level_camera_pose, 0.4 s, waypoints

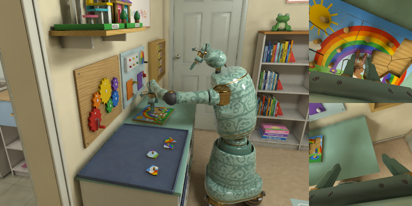R 334 388 1992, -54 83 14, 25 0 97, 110. L -23 653 1591, -1 100 -2, 23 2 97, 26. Base. Camera 686, 0 34 94, 100 1 0
R583597748446583514525500597110 L494663648499600498523502597026 B500500500

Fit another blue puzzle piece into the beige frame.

L495654639499600498525502597026
